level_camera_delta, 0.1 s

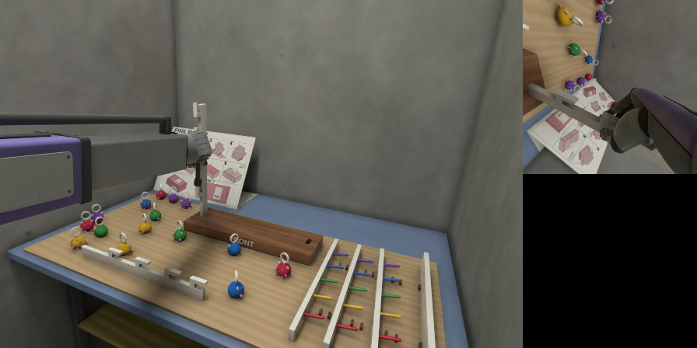R -182 284 993, 38 39 84, -92 6 39, 5, tips 15 37 122, 30 58 122, 7 56 123, -8 29 65, -17 31 57. Base. Camera 515, 1 30 95, 100 -4 0

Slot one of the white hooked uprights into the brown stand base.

R500507500499500500495t508544469i490480492m498476485r500500498l501500501
